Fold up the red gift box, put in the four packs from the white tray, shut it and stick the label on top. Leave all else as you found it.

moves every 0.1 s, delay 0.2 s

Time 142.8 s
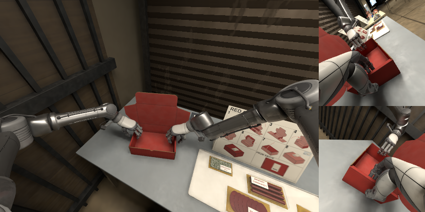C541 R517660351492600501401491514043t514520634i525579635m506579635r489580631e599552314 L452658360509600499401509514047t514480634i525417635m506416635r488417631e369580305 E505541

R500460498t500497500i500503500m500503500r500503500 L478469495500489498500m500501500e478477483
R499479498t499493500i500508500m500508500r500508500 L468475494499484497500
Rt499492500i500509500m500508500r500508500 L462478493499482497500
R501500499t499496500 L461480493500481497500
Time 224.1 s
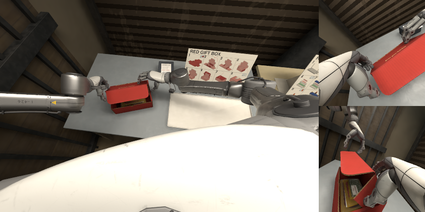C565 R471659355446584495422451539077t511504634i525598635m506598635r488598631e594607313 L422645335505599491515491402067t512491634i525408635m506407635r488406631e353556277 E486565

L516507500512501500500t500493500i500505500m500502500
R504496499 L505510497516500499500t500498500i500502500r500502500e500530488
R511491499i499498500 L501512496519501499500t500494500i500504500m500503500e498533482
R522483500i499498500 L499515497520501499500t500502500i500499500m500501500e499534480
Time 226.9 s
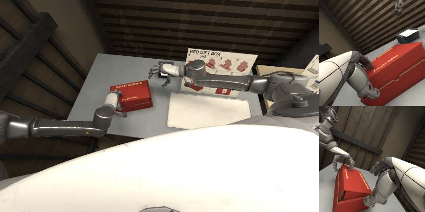C565 R489646356446584495422451539077t511504634i525597636m506598635r488598631e609595310 L432670333504596528514527405069t512491634i525408635m507405635r488406631e359589268 E486565

hold
hold
R504501503502507500500t501503500i500498500m500496500r500497500 L500506497499500500500t500502499i500498500m500504499r500498500
R507504508505515500500t501507500i500495500m500493500r500493500 L500511495498499501500t500503499i500497500m500503499
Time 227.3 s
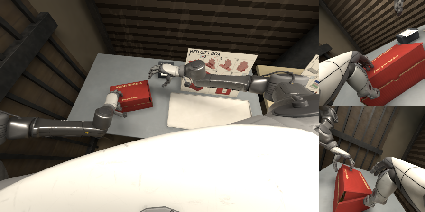C565 R489646356446584495422451539077t511504634i525597636m506598635r488598631e609595310 L432670333504596528514527405069t512491634i525407635m506407636r488406631e359589269 E486565

R508506509506519499500t502509500i500491500m500490500r500490500 L501512493497499501500t499503500i500497500m500501500r500497500
R508505509506519499500t502510500i500490500m500490500r500490500 L501512494497499501500t500501500i500499500r500499500
R508505511506519499500t502510500i500490500m500490500r500490500e499516485 L501513496497500500500t500501500i500499500m500500501r500498500
R507506511506519500500t502510500i500490500m500489500r500490500e496518485 L501512497498500500500t500501500r500499500
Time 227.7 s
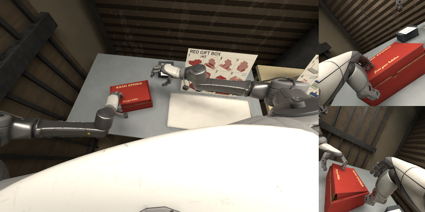C565 R491648360447584512430449551061t512512634i525590636m506589635r488590631e611600303 L432674331502597525514525404074t511494634i525404635m506406635r488403631e361592268 E486565

R506506511507519500500t502509500i500489500m500490500r500489500e493519486 L500509498m501500500
R507506511507519499500t501508500i500494499m500495500r500495500e490520485 L500505499
R507506510506519499500t500502500i500495500m500497500r500496500e487522486 L500495499m500500499
R507506510506519499500t500502500i500498500 L500483499t500498500i500502500m500502500r500502500e495489505
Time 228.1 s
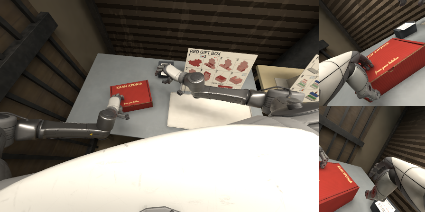C565 R495650366453582533446444563036t514524634i525577636m506576635r488576631e609608297 L433678331502597523515523404075t511495634i525403635m507405636r488402631e362594268 E486565

R506506510506519499500t500503499i500496499m500498499 L499469501500502500500t501495500i500506500m500505500r500506500e490479506
R506506511506519499500t500500501i500499500m500499500 L497464503499505500500t501492500i500509500m500508500r500509500e487471506
R506506511507519499500t500501500i500499500 L494473506498511501500t502490500i500510500m500510500r500510500
R506506511507519499500t500509498i499495499m500497500 L491487509498516502500t502489500i500510500m500510500r500510500
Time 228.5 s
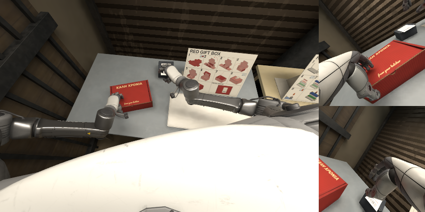C565 R498653372466579550464439571029t515528634i525572635m506573635r488574631e602617291 L432669331502597523513522403068t512492634i525408635m507408635r488407631e358586270 E486565

R506506511506520499500t500501500i500501500m500501500 L490494511498519501500t502490500i500511500m500511500r500510500
R505506512506519499500m500501500e469520494 L490496510497519501500t502490500i500511500m500511500r500511500
R505507511506519499500e468517497 L489496511497519501500t501491500i500505500m500505500r500506500
R506508511506518499500 L490496511497520501500t501493500i500504500m500504500r500505500
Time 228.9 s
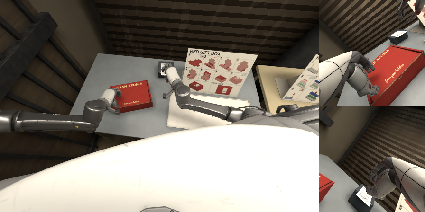C565 R502655378483575564484433573025t515531634i525572635m506573635r488574631e591627286 L429664335505598519489519402041t514479634i525421635m507422635r488420631e353574270 E486565

R505516510505516499500 L490496511497520502500t500498500i500503500r500503500
R504526507504512499500 L490496511497519502500t500501500i500501500m500501500r500503500e498480507
R502539503 L490496511497519501500t500494499i499504499m500502499e500483508
R501546501501502500500 L490495511497519501500t500499500i500501500m500501500
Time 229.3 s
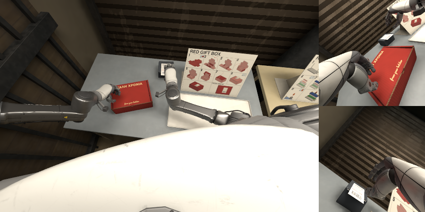C565 R505661383500569572501428569029t515528634i525574635m506574635r488574631e578632284 L425663340507599513461515409029t515472634i525427635m507428635r489427631e352565272 E486565

R501531500500501500500 L491495511497519502500t500498500i500501500
R501511499 L491496512497519502500t500491498i500505499m500503499
L491496512497519501500t500500501i500499500m499500500
L491496511497519501500i500498501m500499501
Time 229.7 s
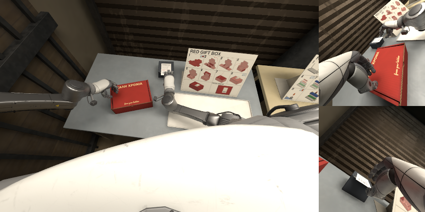C565 R506676384503568573503427568029t515528634i525574635m506574635r488574631e574634284 L421661344507600506437510423025t515470634i525429635m507429635r489428631e352560275 E486565

L492495510497519501500t499505501i500497501m500498501
L492495511497519502500
L492496511497519502500
L493496510497518502500
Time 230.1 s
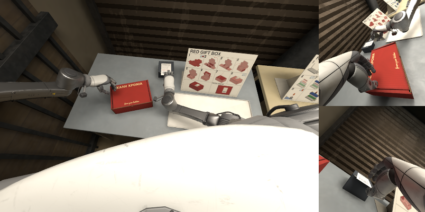C565 R506676383503568573503427568029t515528634i525574635m506574635r488574631e574634284 L416660349507600500418506443026t515470634i525428636m506428636r489428631e355559280 E486565

L495497506498511501500
hold
hold
hold
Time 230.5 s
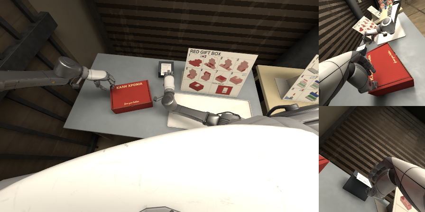C565 R505676383503569573503427568029t515528634i525574635m506574635r488574631e574634284 L413659352504600496408502461026t515470634i525428636m506428635r489428631e358559284 E486565

hold
hold
hold
R501499500
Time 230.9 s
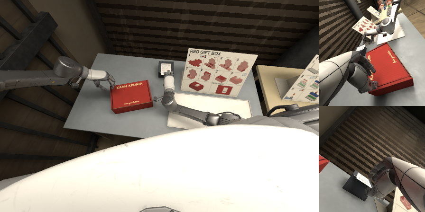C565 R506676383503568573503427568029t515528634i525574635m506574635r488574631e574634284 L413659352504600496408502461026t515470634i525428636m506428635r489428631e358559284 E486565

hold
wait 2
R499506506
R497512513500499500500
R497512517
